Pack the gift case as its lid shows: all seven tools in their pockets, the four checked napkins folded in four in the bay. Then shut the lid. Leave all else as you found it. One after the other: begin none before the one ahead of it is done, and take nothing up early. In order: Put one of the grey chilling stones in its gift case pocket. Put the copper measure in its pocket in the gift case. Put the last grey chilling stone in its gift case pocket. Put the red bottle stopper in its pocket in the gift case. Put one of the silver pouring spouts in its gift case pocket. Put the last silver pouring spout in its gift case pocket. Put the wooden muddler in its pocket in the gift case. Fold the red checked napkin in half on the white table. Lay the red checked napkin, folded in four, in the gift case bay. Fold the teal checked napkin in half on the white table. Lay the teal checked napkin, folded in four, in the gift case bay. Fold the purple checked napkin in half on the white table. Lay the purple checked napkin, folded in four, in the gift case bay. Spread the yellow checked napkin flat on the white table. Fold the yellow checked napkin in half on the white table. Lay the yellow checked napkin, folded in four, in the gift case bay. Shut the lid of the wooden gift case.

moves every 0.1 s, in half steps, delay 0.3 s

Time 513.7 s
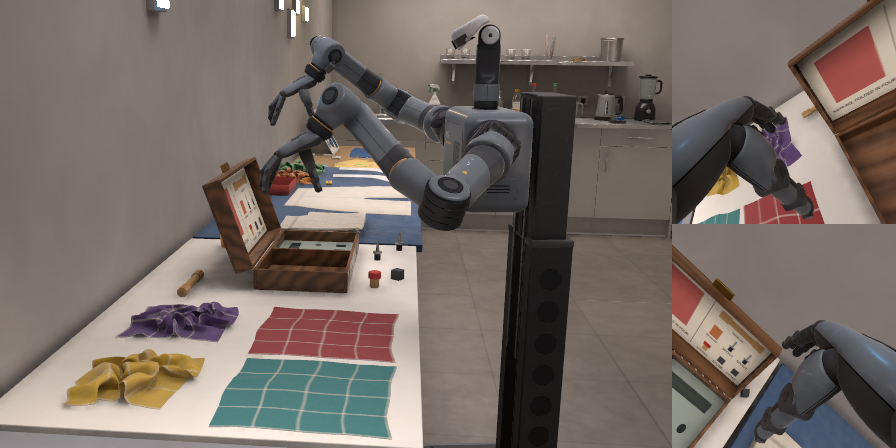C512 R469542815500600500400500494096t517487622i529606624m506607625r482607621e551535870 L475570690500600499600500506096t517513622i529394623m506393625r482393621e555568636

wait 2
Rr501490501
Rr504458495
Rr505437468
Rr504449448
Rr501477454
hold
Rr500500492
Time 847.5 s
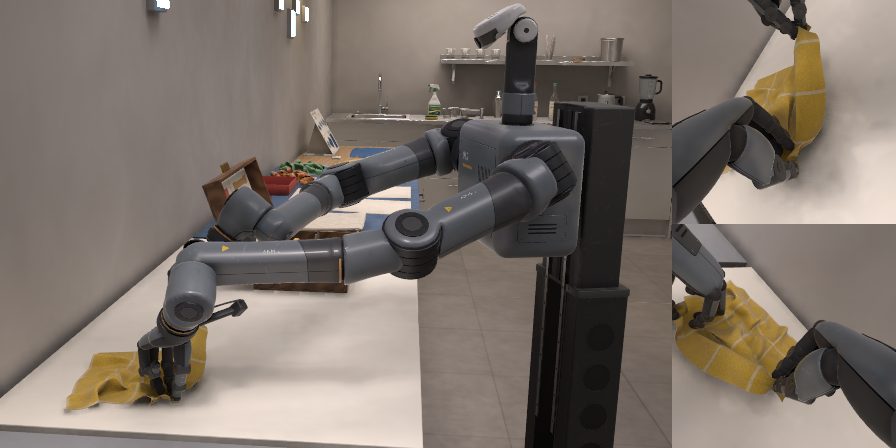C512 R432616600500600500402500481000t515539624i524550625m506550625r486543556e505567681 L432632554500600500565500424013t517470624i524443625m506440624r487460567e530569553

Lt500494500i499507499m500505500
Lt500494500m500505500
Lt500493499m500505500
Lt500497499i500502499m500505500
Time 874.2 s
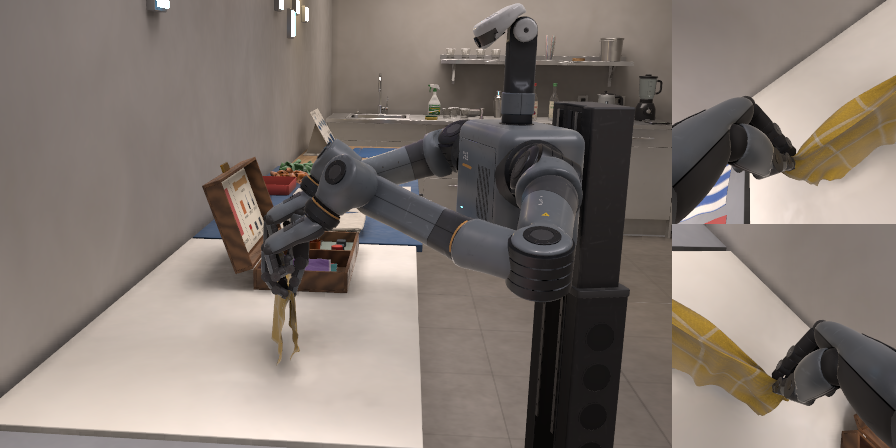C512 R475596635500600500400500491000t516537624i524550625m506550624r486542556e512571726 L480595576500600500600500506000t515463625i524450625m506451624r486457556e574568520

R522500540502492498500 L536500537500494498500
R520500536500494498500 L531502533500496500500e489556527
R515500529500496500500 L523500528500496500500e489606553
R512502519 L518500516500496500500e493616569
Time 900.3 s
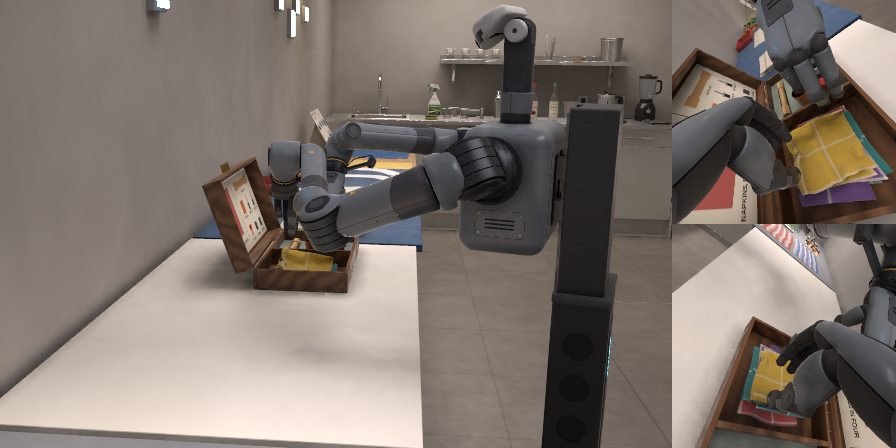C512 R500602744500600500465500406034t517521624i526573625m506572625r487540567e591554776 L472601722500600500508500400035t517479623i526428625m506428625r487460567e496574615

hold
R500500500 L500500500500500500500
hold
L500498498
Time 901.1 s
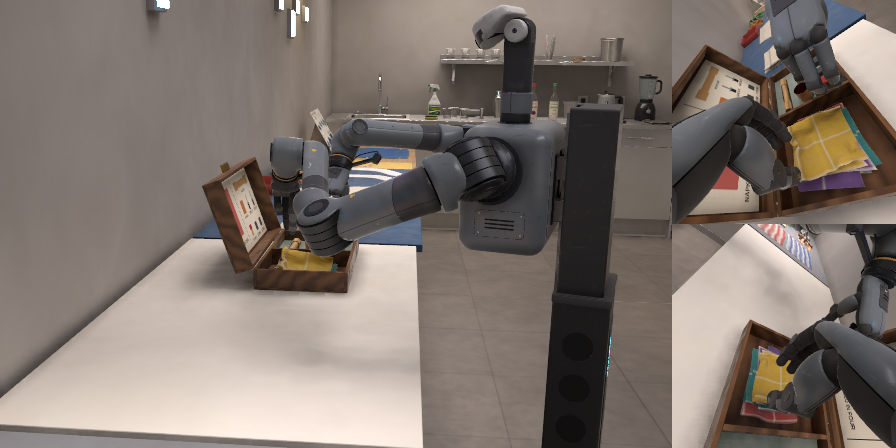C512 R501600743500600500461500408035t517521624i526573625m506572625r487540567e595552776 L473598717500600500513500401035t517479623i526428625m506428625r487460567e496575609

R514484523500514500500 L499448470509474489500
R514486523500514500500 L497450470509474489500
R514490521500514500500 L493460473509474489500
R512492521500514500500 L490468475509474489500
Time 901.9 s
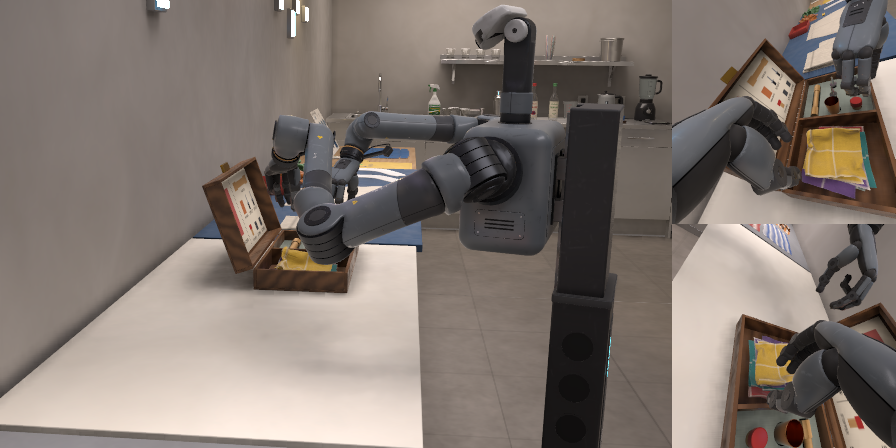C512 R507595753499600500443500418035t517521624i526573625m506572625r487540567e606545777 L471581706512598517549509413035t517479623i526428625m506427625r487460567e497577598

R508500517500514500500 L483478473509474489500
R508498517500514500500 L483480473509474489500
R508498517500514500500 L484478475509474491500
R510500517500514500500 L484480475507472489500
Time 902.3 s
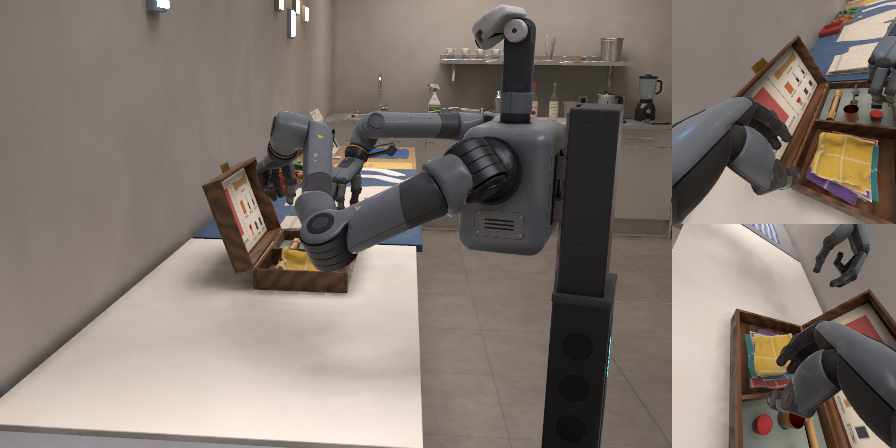C512 R508595757500600500435500424035t517521624i526573625m506572625r487540567e610542777 L468576701515595526566510425035t517479623i526428625m506427625r487460567e498579593

R510500517500514500500 L483478473509472489500
R508500517500514500500 L485480473509474489500
R508498517500514500500 L485480473509474491500
R508498517500514500500 L484480475509474491500
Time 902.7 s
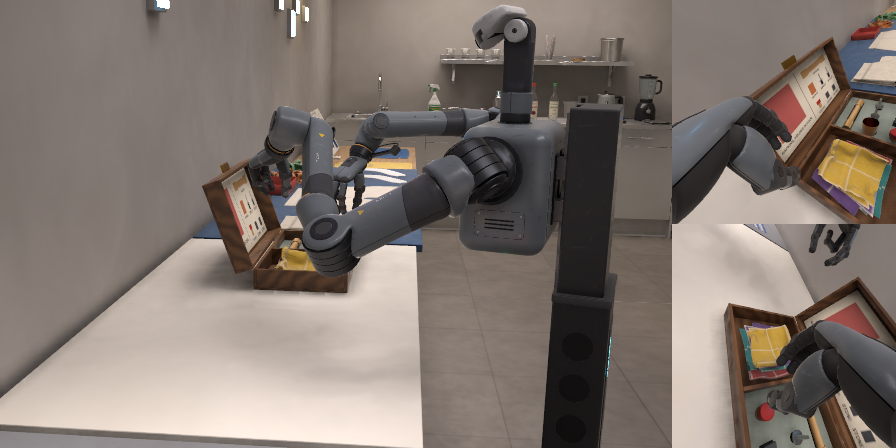C512 R510594760500600500428500431035t517521624i526573625m506572625r487540567e612540776 L464572696516592535579509439035t517479623i526428625m506427625r487460567e499580591

R508500517500514500500 L483480473509474489500
R508500517500514500500 L486478475509474489500
R510500517500514500500 L486480475509474489500
R510498517500514500500 L484480475509474489500
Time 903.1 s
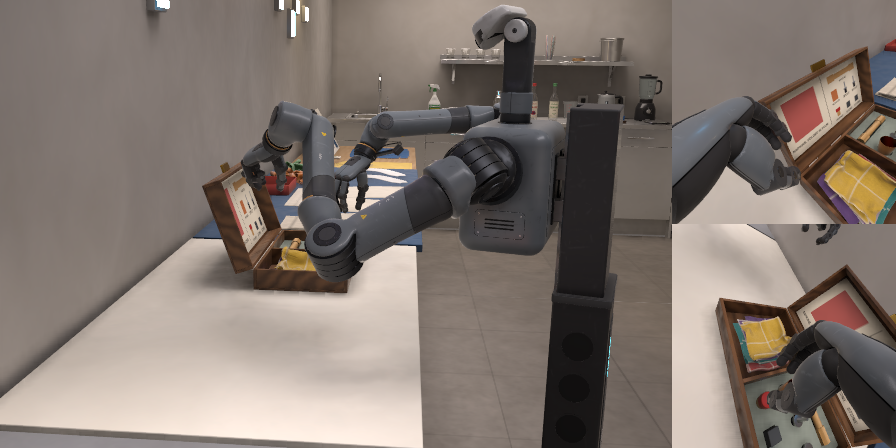C512 R511594764500600500421500439035t517521624i526573625m506572625r487540567e616537776 L461568691515588545590507456035t517479623i526428625m506427625r487460567e500581588

R508498517500514500500 L483480473507474489500
R508500517500514500500 L485478473509472491500
R508500517500514500500 L486480475509472491500
R508500517500514500500 L486480475509474489500e497496494
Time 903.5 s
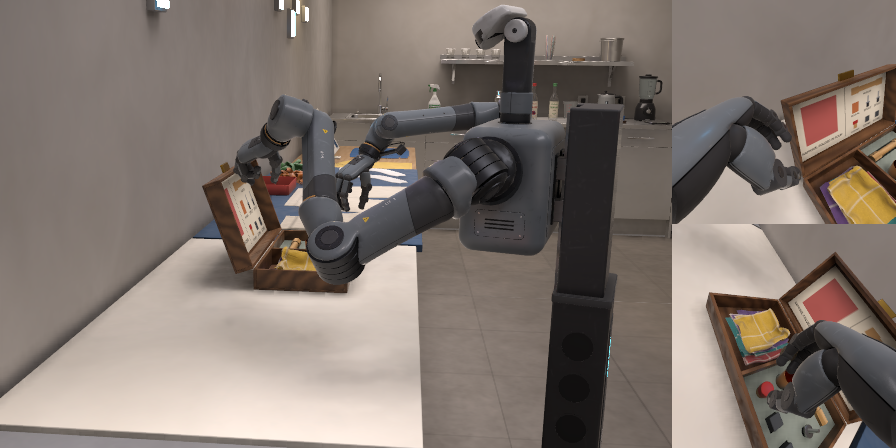C512 R513594768500600500414500449035t517521624i526573625m506572625r487540567e620533774 L457562685512583555597501478035t517479623i526428625m506427625r487460567e501582587

R510500517500514500500 L486478475509474489500
R510500517500514500500 L485480473509474489500
R508498517500514500500 L485478473509474489500
R508498517500514500500 L486480475509474489500
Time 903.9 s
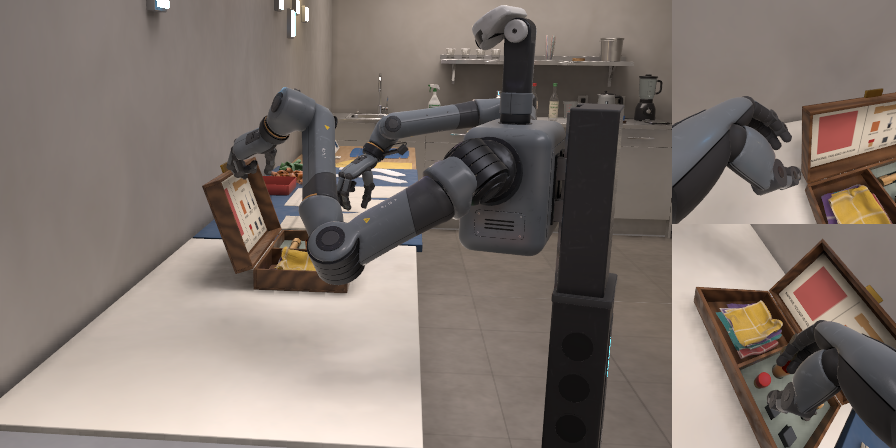C512 R515594772500600500409500458035t517521624i526573625m506572625r487540567e622530773 L454558680506578562600494498035t517479623i526428625m506427625r487460567e501582586

R508498517500514500500 L486480475509474489500
R508500517500514500500 L486480475509474491500
R508500515500512500500 L486480477507474491500
R507500513500512500500 L488482481507478491500
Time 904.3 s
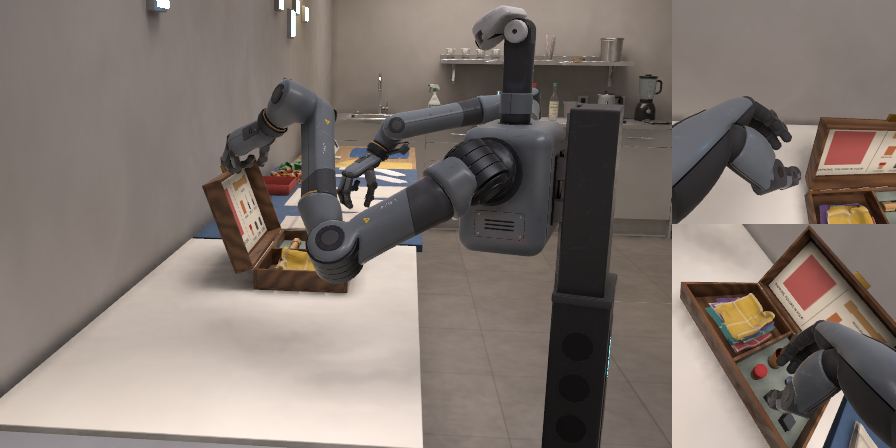C512 R517594775500600500405500468035t517521624i526573625m506572625r487540567e624527771 L451553674499573569598486516035t517479623i526428625m506427625r487460567e500581587

R507500511500510500500 L490486485505484493500
R505500508500506500500 L493492489504488496500
L497496494
R500500502
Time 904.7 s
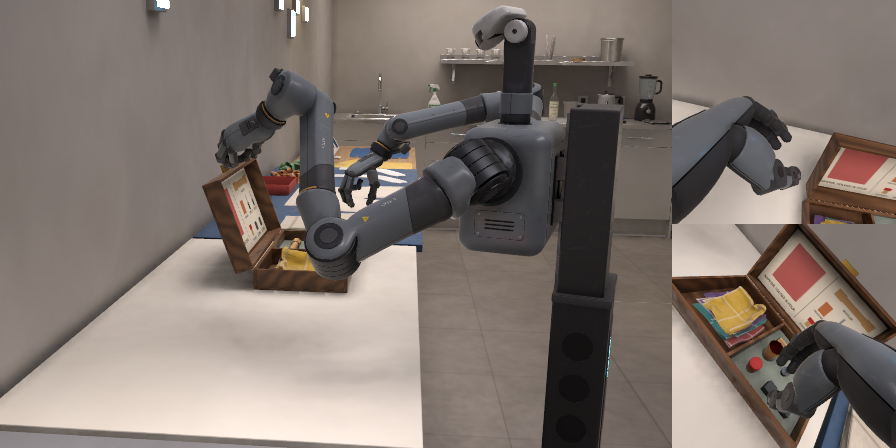C512 R518594778500600500403500476035t517521624i526573625m506572625r487540567e625525770 L448549671493569572593479530035t517479623i526428625m506427625r487460567e500580588

hold
hold
B500500499
B500500492
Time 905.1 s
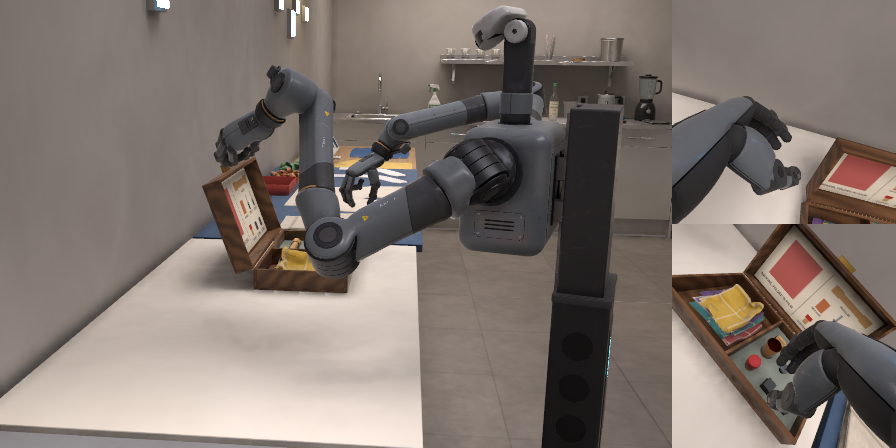C512 R519594779500600500403500477035t517521624i526573625m506572625r487540567e626524770 L447549670491569572592477533035t517479623i526428625m506427625r487460567e499580588

B500500478
B500500460
R504500504 L503498506 B500500445
R506500503500502500500 B500500436
B500500430
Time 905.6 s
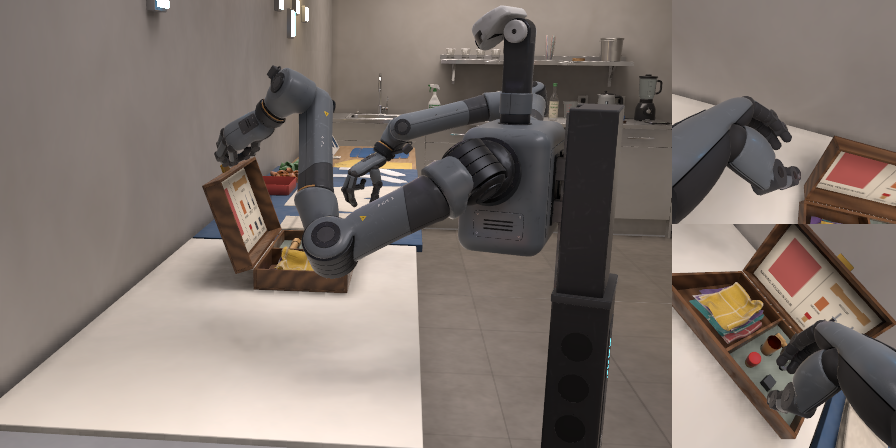C512 R521594781500600500402500479035t517521624i526573625m506572625r487540567e629524769 L448549673493569572592477531035t517479623i526428625m506427625r487460567e498580591

R502500500 L502500500 B500500428
B500500430
B500500437
B500500447
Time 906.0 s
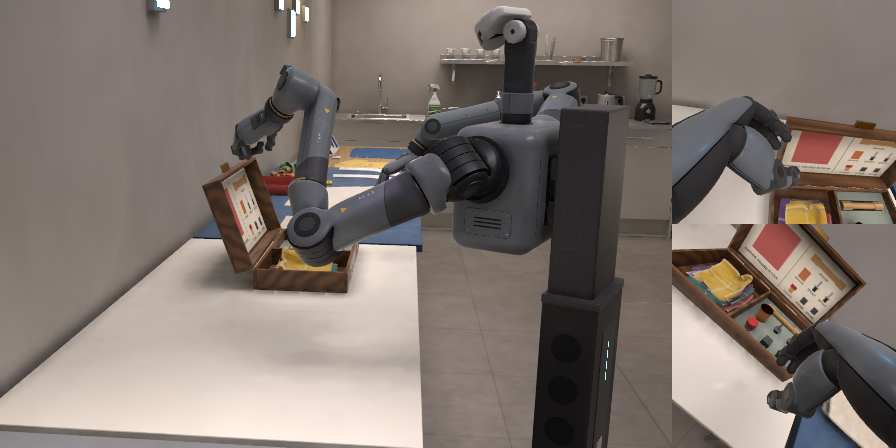C512 R548594794500600500400500498035t517521624i526573625m506572625r487540567e651524762 L456549701506569572596478514035t517479623i526428625m506427625r487460567e490580611

B500500459
R496498498 L498500496 B500500475
hold
R494498499500498500500 L493500495
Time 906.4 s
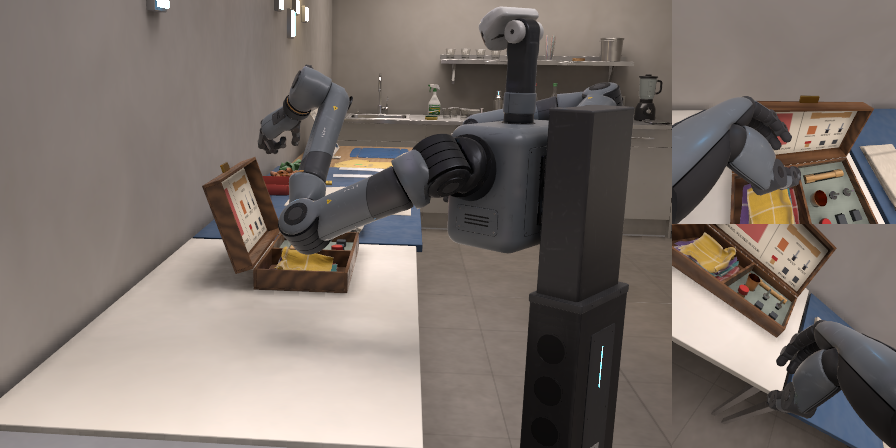C512 R577594802500600500401500517035t517521624i526573625m506572625r487540567e672524751 L469549728519569570597478495035t517479623i526428625m506427625r487460567e485580633

L496500496
hold
hold
hold
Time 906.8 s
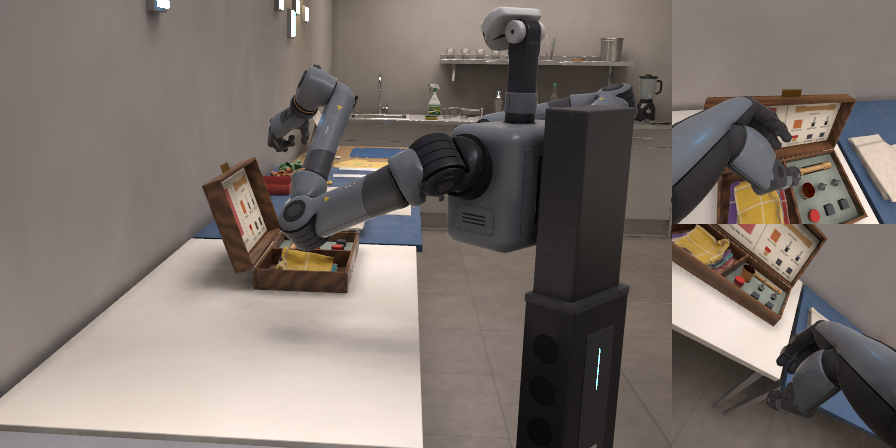C512 R583594802500600500402500521035t517521624i526573625m506572625r487540567e677524748 L472549734522569569597478491035t517479623i526428625m506427625r487460567e485580638

hold
hold
hold
hold
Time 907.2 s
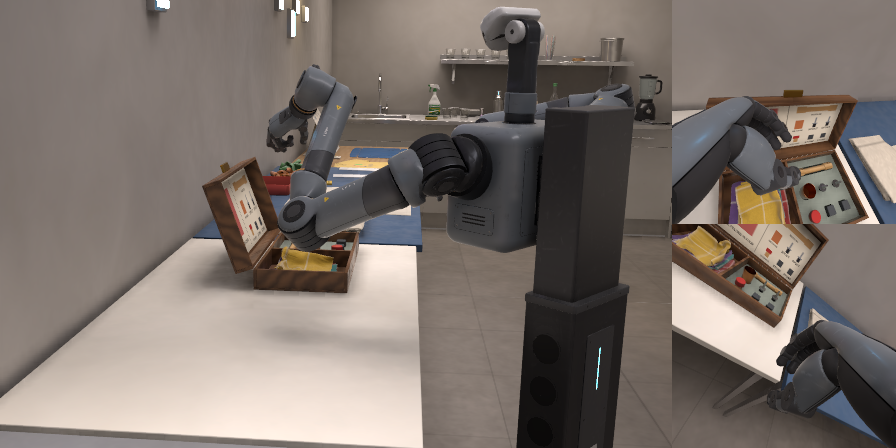C512 R583594802500600500402500521035t517521624i526573625m506572625r487540567e676524749 L472549733522569569597478491035t517479623i526428625m506427625r487460567e485580638

hold
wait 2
L485500508
L470500519
L453502529
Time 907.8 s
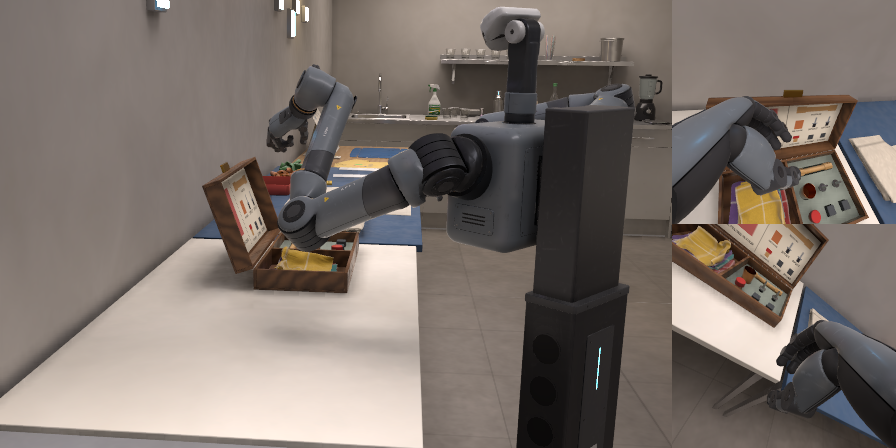C512 R583594802500600500402500521035t517521624i526573625m506572625r487540567e676524749 L472549733522569569597478491035t517479623i526428625m506427625r487460567e485580638

L443502536
L437504538t500496500i500502500m500502500r500500499
L437502538t500499500i500501500m500501500r500501500
L435502538t500497500i500502500m500502500r500500499
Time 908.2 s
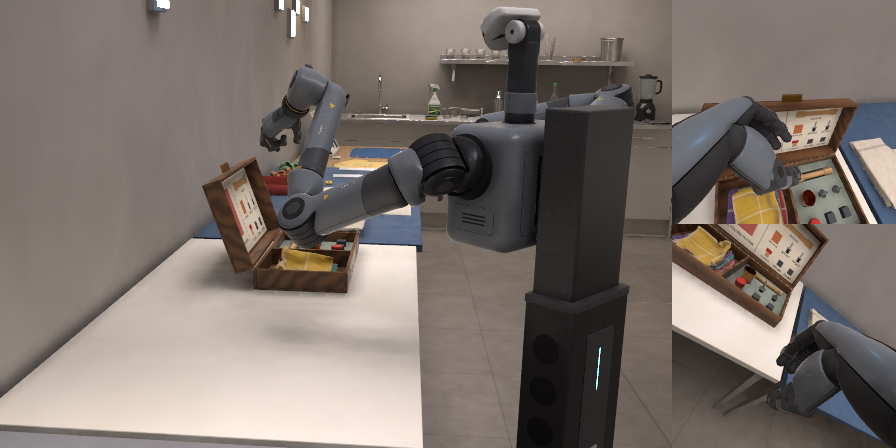C512 R583594802500600500402500521035t517521624i526573625m506572625r487540567e676524749 L467549737522569569597477491035t517479623i526428625m506427625r487460567e484578639

L435502538t500501500i500501500m500501500r500500501
L437502538i500499500m500499500
L438502540i500499500m500499500
L437506538
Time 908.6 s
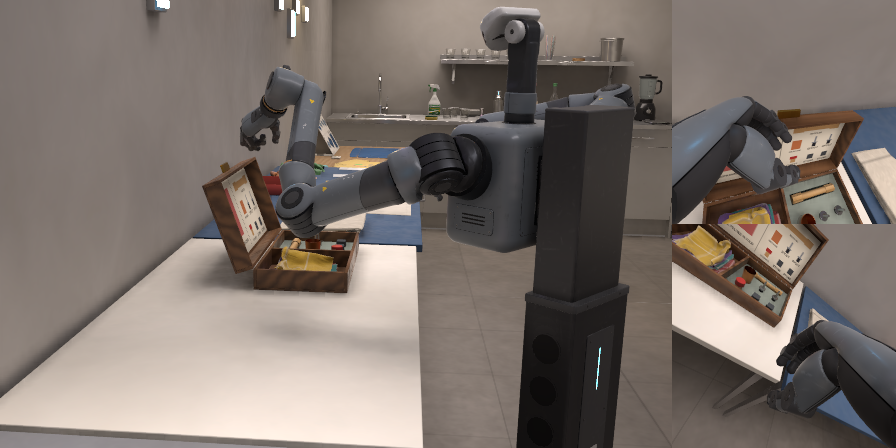C512 R583594802500600500402500521035t517521624i526573625m506572625r487540567e676524749 L451549746523569569597477491031t517476623i526429625m506429625r487460566e483572645

L437512536
L439522534e502472524
L441530532502498500500e504476524
L444530527e506478525
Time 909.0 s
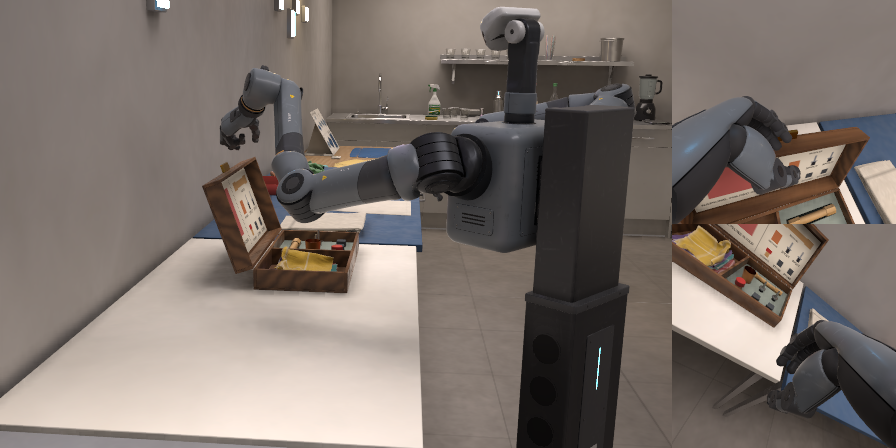C512 R583594802500600500402500521035t517521624i526573625m506572625r487540567e676524749 L438551754523569568597477491033t517478623i526428625m506428625r487460567e484565652

L452528525
L464522520
L475516514
L487506507
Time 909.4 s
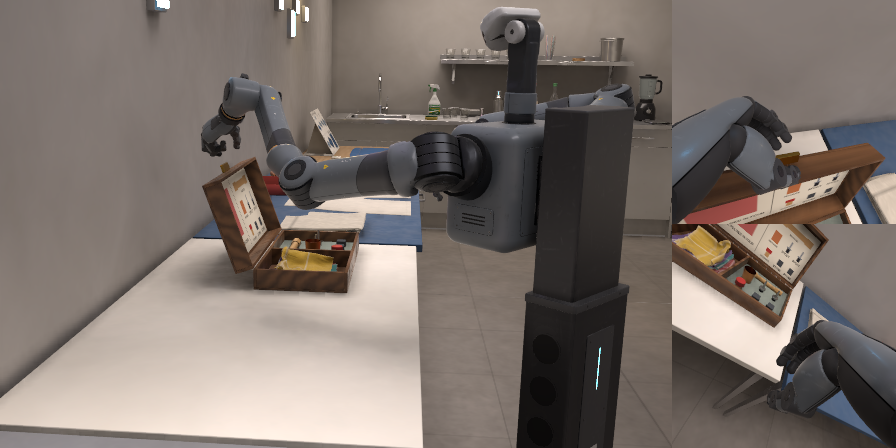C512 R583594802500600500402500521035t517521624i526573625m506572625r487540567e676524749 L427556760523569569597477491033t517478623i526428625m506428625r487460567e484561656

L496502502
hold
hold
hold
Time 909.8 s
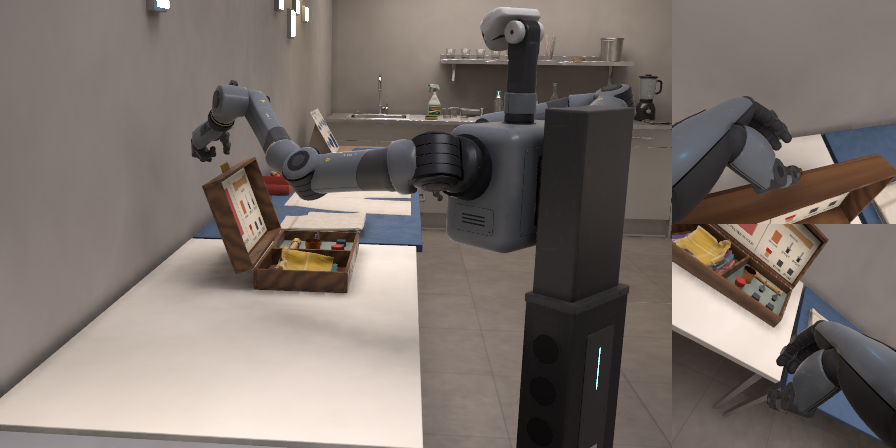C512 R583594802500600500402500521035t517521624i526573625m506572625r487540567e676524749 L421559763523569569597477491033t517478623i526428625m506428625r487460567e486557660

hold
hold
L500500498
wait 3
L502502500t500498500i500501500m500501500r500500499
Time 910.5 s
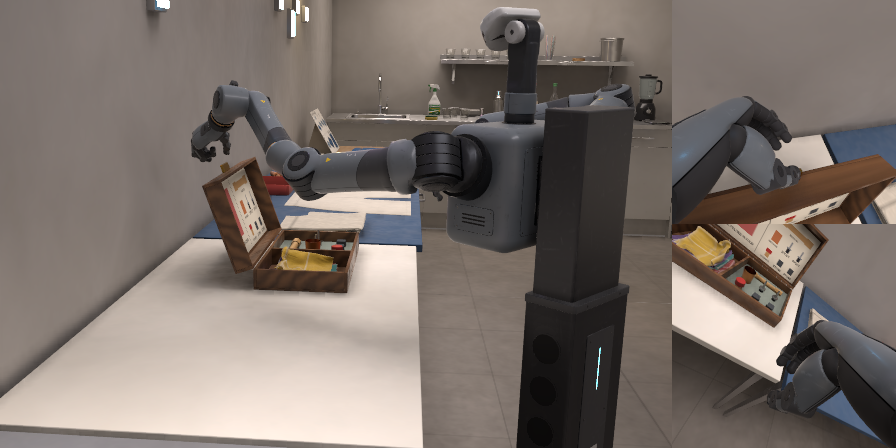C512 R583594802500600500402500521035t517521624i526573625m506572625r487540567e676524749 L421560763522569569597477491033t517478623i526428625m506428625r487460567e486558660

L506506499t501494499i500503499m500503499r500500498
L510512499t500498500i500501500m500501500r500500499
L510516497t500493499i500504499m500504499r500500499
L508518497t500500501i500500501m500501500r500500501
L508516499t500493499i500503500m500504499r500500499
L508516499t500502501i500499501m500499501r500500501
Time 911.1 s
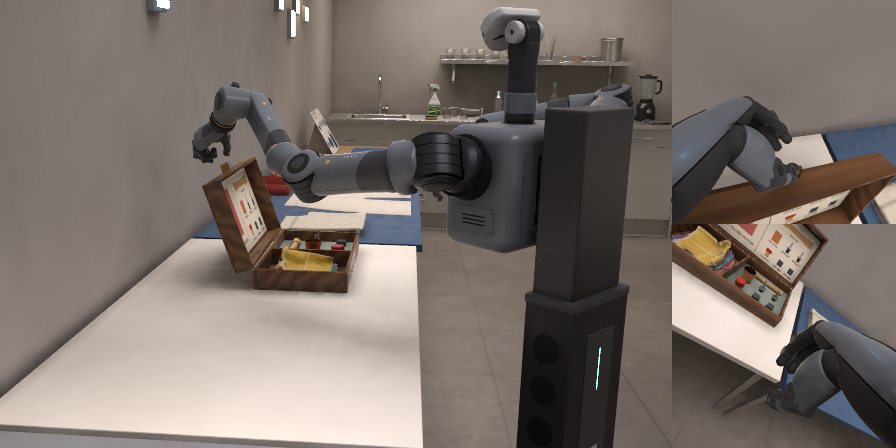C512 R583594802500600500402500521035t517521624i526573625m506572625r487540567e676524749 L422561763522569569597477491027t517474623i526430624m506430624r487460566e486560660

L508514499t500494499i500503500m500503500r500500499
L506514499t500503501i500502500m500501501r500500501
L504512500t500497499i500503499m500502499
L502510500t501490497i500506498m500505498r500500498
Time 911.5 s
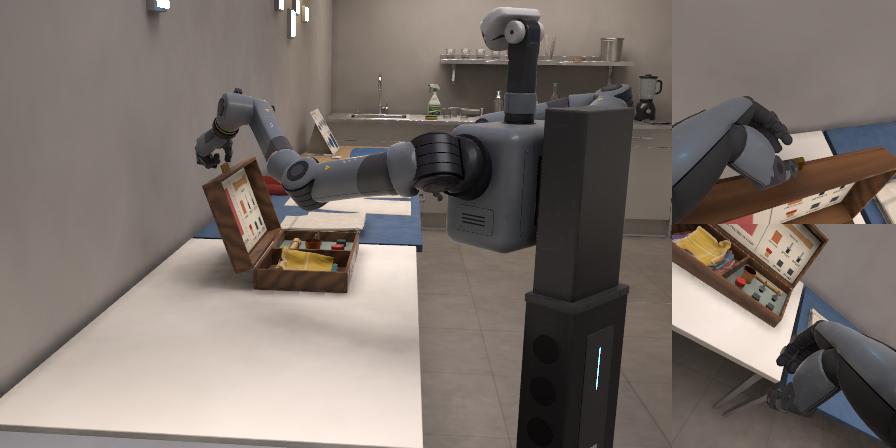C512 R583594802500600500402500521035t517521624i526573625m506572625r487540567e676524749 L424564763522569569597477491021t517470623i525432625m506433624r487460566e486563658

L502506500t500501500i500501500m500501500r500500501
L502504500t500497500i500501500m500502500r500500499
L500504498t501490497i500504499m500504499r500500498
Lt502479493i499510497m500510496
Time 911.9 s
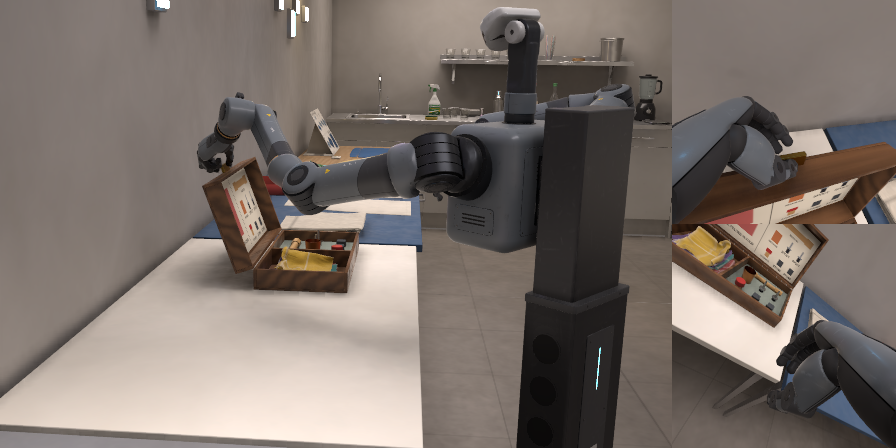C512 R583594802500600500402500521035t517521624i526573625m506572625r487540567e676524749 L425567763522569569597477491015t517468622i525436624m506435623r487460566e486565657

Lt502480493r500500497
Lt502485495r500500497
L496502498t500510503i500495503m500494504r500500504
R496500500 L494502497t499512503i500494503m500493504
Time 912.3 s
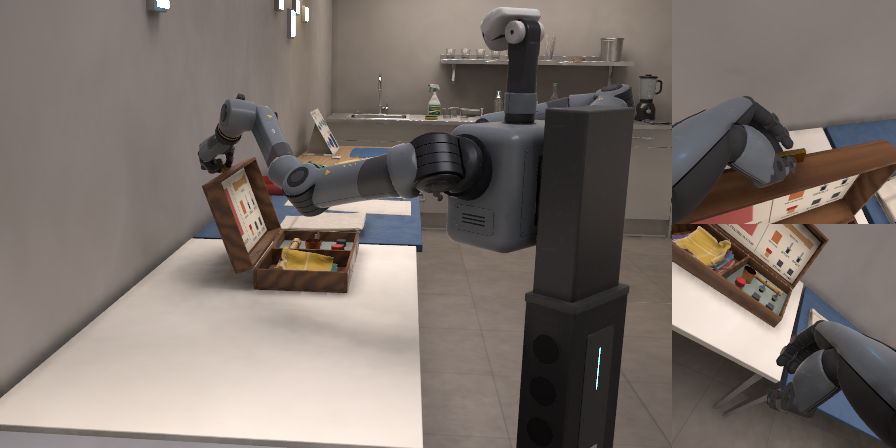C512 R583594802500600500402500521035t517521624i526573625m506572625r487540567e676524749 L425568763523569569597477491005t517462621i525441623m506441622r487460564e486566657

Lt499512503m500492504
R498500500 Lt499505501i500499500m500498500
R502500500 L502498502t500499499i500501499m500501499
L504496504t500497499
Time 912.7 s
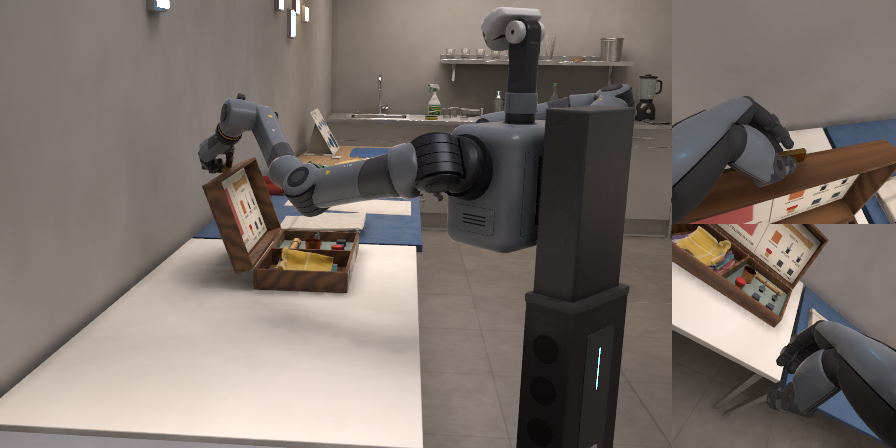C512 R583594802500600500402500521035t517521624i526573625m506572625r487540567e676524749 L425568762522569569597477491014t517468623i525437625m506438625r487460566e486566657

hold
hold
L500500500
hold
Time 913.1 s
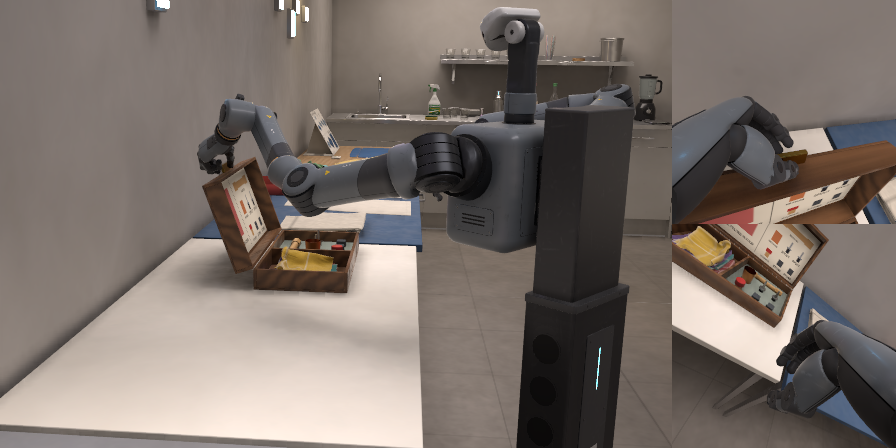C512 R583594802500600500402500521035t517521624i526573625m506572625r487540567e676524749 L425568762522569569597477491018t517471624i525437625m506436625r487460567e486566657

hold
L506498499500500502500
L510496499
L514494497498500504500
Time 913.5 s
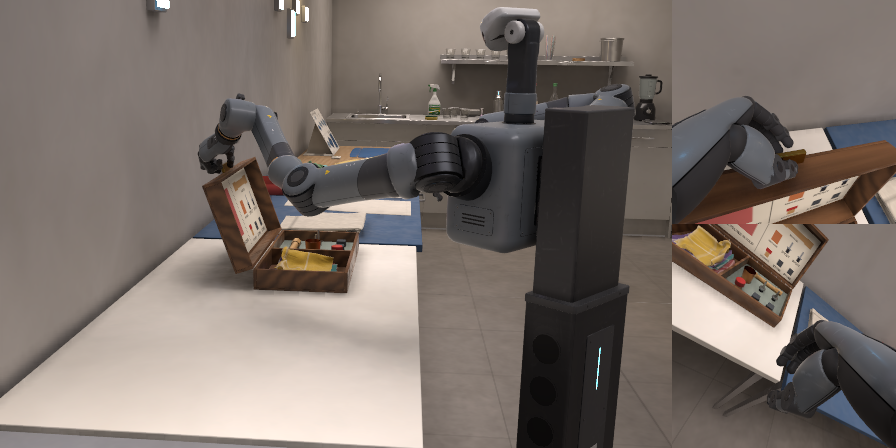C512 R583594803500600500402500521035t517521624i526573625m506572625r487540567e676524749 L425568763522569569597477491017t516470624i525437625m506436625r487460567e486566657

L518490496499500506500
L524488498499502506500
L528488499497502508500
L530488497497500508500
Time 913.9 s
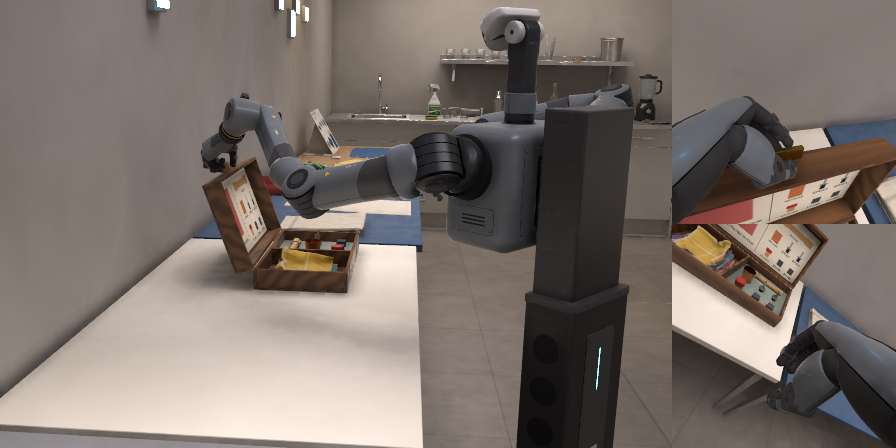C512 R583594803500600500402500521035t517521624i526573625m506572625r487540567e676524749 L428566762520570569598480491018t516470624i525436625m506436625r487460567e486567656

L532488497499500508500
L532490497499502508500
L530492497497502508500
L530492497497500508500i500501500
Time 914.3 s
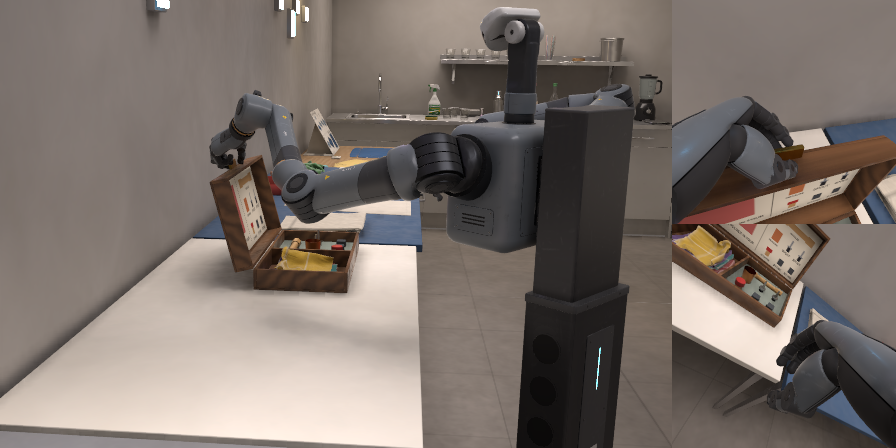C512 R583594803500600500402500521035t517521624i526573625m506572625r487540567e676524749 L434564762516572568599486491018t516470624i525436625m506436625r487460567e486570654

L530492497499500508500e497504490
L532494499499500508500
L532496497497500508500
L532496497497502508500
